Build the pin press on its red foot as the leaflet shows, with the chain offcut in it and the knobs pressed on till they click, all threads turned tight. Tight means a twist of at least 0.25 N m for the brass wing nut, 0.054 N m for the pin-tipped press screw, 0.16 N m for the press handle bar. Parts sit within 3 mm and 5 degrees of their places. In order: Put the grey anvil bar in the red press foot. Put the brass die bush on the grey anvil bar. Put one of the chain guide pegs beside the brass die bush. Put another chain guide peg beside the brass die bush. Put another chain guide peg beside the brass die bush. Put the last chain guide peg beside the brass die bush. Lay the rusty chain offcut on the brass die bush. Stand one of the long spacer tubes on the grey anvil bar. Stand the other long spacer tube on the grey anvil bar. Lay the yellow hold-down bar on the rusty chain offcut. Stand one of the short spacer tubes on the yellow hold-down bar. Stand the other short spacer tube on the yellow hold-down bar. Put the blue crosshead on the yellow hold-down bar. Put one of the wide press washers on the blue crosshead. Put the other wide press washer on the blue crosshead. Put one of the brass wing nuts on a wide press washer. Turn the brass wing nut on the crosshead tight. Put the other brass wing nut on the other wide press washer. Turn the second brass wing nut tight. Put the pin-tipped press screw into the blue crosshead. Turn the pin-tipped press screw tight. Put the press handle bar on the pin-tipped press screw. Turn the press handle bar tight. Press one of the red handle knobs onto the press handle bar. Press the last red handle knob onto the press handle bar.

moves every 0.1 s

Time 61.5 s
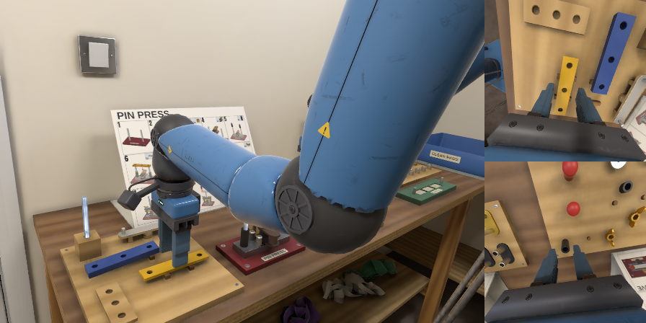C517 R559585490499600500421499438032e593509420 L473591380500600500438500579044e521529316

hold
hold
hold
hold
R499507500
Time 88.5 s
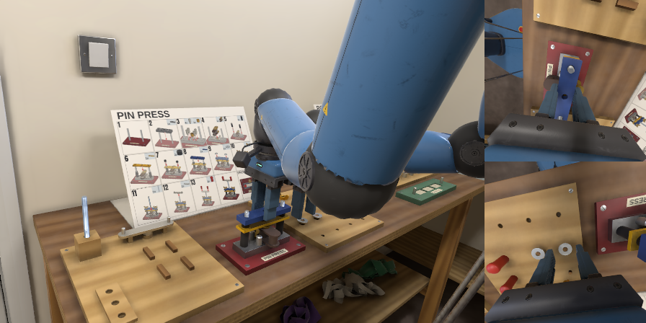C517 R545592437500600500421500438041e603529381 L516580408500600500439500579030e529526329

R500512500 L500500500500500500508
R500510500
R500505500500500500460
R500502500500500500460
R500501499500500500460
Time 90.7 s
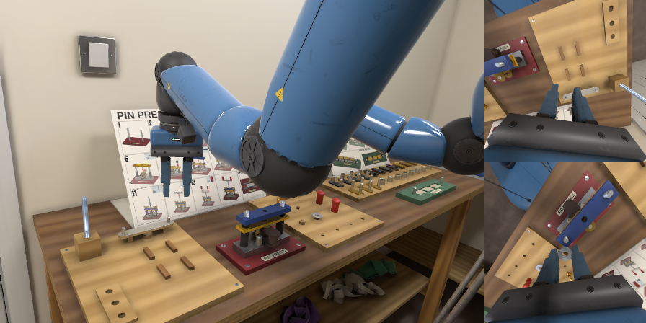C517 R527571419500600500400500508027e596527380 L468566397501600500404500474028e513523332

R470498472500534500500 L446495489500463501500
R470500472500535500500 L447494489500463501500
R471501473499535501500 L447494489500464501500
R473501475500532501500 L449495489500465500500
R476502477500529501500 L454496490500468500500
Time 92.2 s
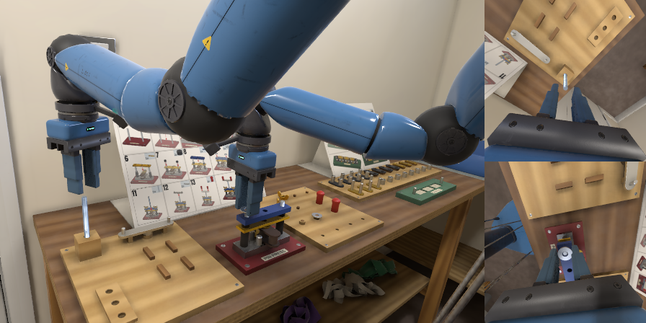C517 R507575400500600500438500579027e583523377 L429563388500600500463500407028e490511337

R500504500
R500502500
hold
hold
R500503500
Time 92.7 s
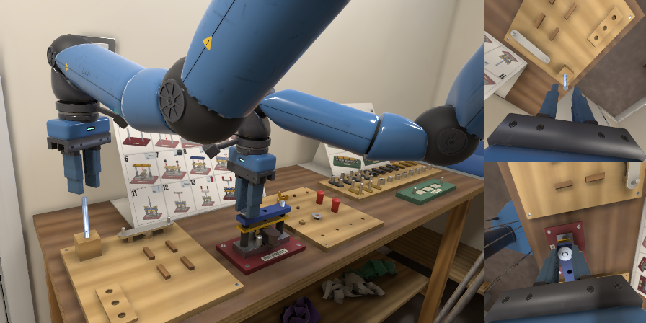C517 R507576400500600500438500579027e583523377 L429563388500600500463500407028e490511337

R500506500
hold
R500501500
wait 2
R500500500501500500510
R500500500501500500509
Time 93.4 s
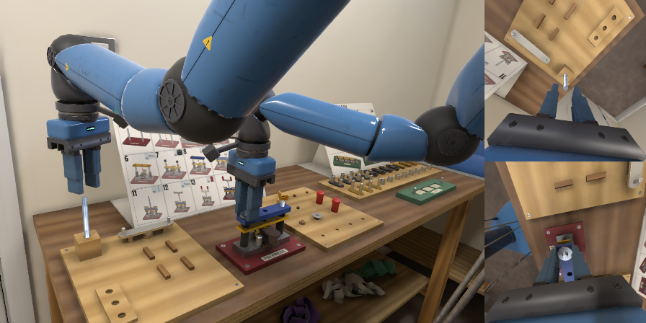C517 R507577400500600500438500579027e583523377 L429563388500600500463500407028e490511337

hold
hold
hold
hold
R503496502500498500500
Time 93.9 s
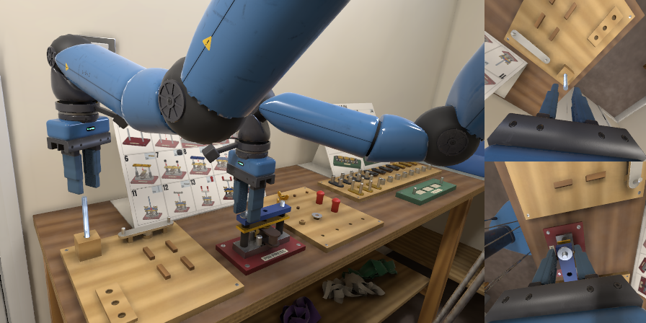C517 R507577400500600501438500579036e583523377 L429563388500600500463500407028e490511337

R508490506500493500500
R517487515500485500506
R529489526500474500500
R538492534499466500500
R542496537500463500500
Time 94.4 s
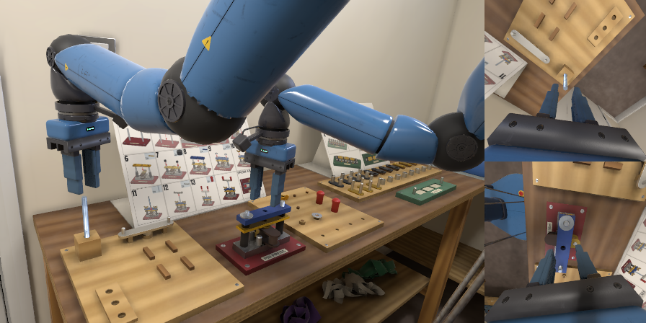C517 R517572409500600500417500556040e591526379 L429563388500600500463500407028e490511337

R543503537500462500500
R543511537500462499500
R542519537501462499500
R540526536501463500500
R538530534501466500500
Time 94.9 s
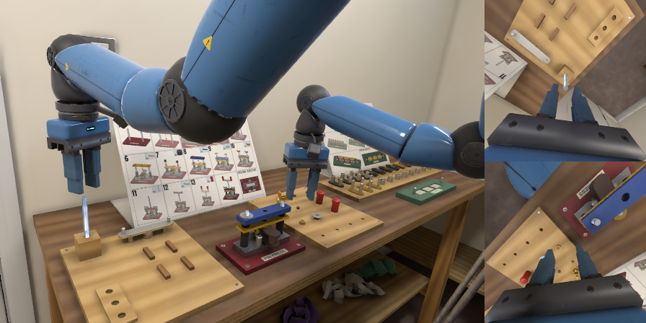C517 R542580432499600500402499480042e602529380 L429563388500600500463500407028e490511337

R536530532501468499500
R531527527501472499500
R522520520500480500500
R513511512500488500500
R505504505501495499500
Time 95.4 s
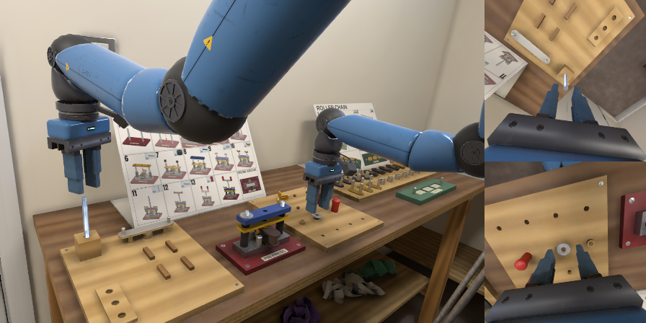C517 R556592445499600499421499439042e606529383 L429563389500600500463500407028e490511337

R501501501
hold
hold
R500506500
R500512499
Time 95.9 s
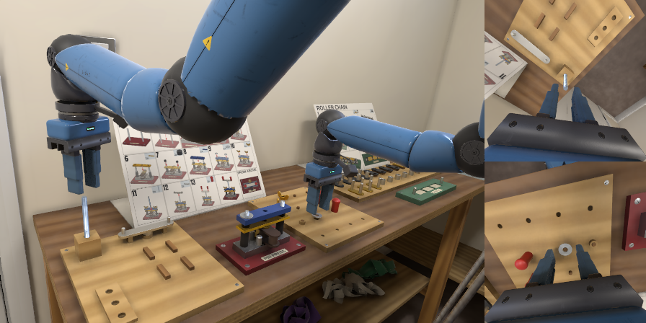C517 R556593446500600500421500438042e606529383 L429563388500600500463500407028e490511337

R500510499
R500505500500500501460
R500501500500500501460
R500501500500500500460
hold
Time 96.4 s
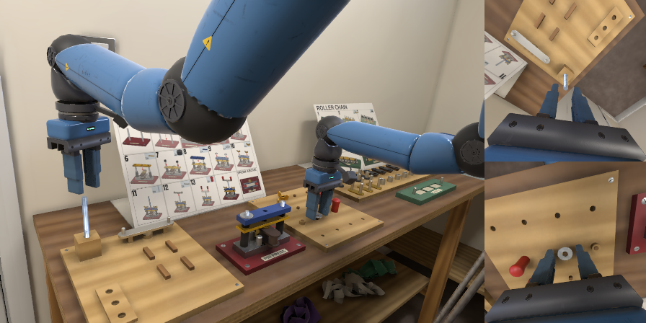C517 R556597445500600500421500438036e606529383 L429563388500600500463500407028e490511337

R500500500500500500464
hold
hold
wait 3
R497491497500504500500
R493483493500510500500
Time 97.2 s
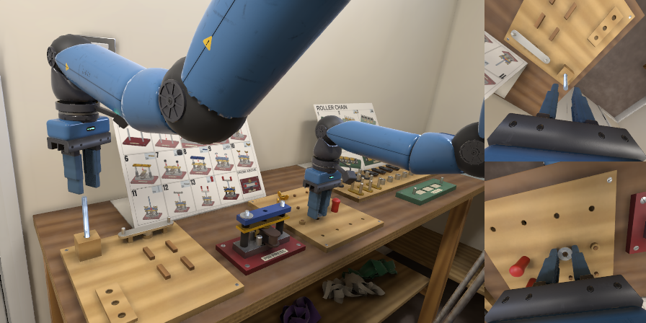C517 R556595445500600500420500440027e606529383 L429563388500600500463500407028e490511337

R487481487500520500500
R482481481500529500500
R478480477500534500500
R476479476499537500500
R475479476499538500500
